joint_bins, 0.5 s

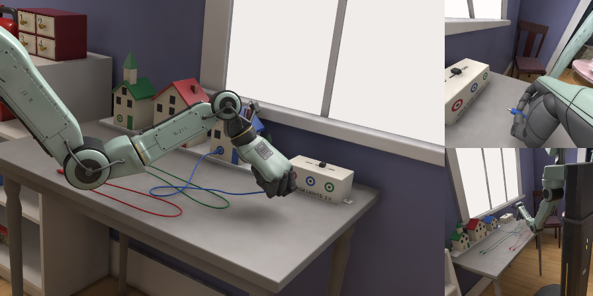R joints 18 28 91 -19 -86 64, 718 -245 825, 34 16 -93, 22 -97 -9, 0, tips 22 43 128, 25 67 131, 8 54 76, -13 52 67. Torso joints 536. Base. Camera -141 -1081 1347, 59 73 -33, 79 -60 9

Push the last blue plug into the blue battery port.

128 160 66 137 160 122 0 128 128 128 128 128 128 128 128 128 128 128 128 128 128 128 128
